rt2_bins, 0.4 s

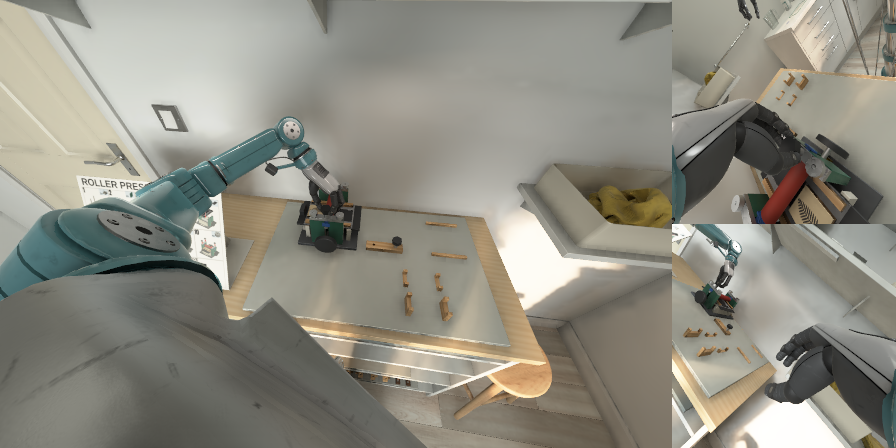R 451 -294 1164, 27 38 -89, 51 72 47, 40, tips 15 19 125, 24 74 126, 6 74 125. L 434 390 1057, 1 0 -100, -27 96 0, 20, tips 17 -30 124, 24 -66 125, 5 -64 125. Base. Head 41 47. Camera 91 53 1503, 51 45 -73, 66 -76 0

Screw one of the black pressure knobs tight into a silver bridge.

0 128 128 128 128 128 128 149 128 128 128 128 128 128 128 128 128 128 128 128 128 128 65 241 126 129 128 128 127 128 128 127 129 128 128 128 128 128
